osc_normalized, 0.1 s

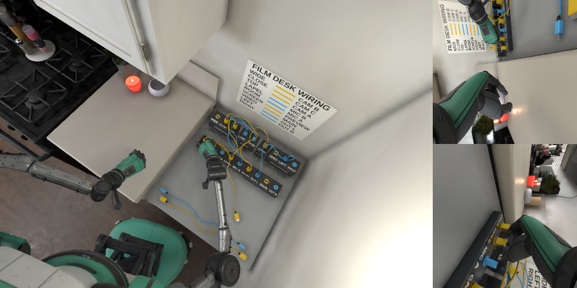R 649 -246 57, 69 -27 -67, 33 94 -3, 5, tips 14 33 123, 15 62 125, 6 45 63, -10 43 56, -22 42 51. L 475 48 134, 61 43 -67, -58 82 0, 10, tips 15 -29 124, 15 -64 126, 6 -44 74, -10 -40 66, -21 -39 59. Base. Camera 285 -280 1028, 36 2 -93, 27 -96 8

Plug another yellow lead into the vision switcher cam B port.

[0.000, 0.000, 0.000, 0.000, 0.000, 0.000, 0.89, -0.006, -0.030, 0.007, -0.004, 0.032, 0.007, 0.000, 0.000, 0.000, 0.000, 0.000, 0.000, 0.000, 0.000, 0.000, 0.000, 0.000, 0.000, 0.000, 0.000, 0.000, 0.80, 0.000, 0.000, 0.000, 0.000, 0.000, 0.000, 0.000, 0.000, 0.000, 0.000, 0.000, 0.000, 0.000, 0.000, 0.000, 0.000, 0.000, 0.000]
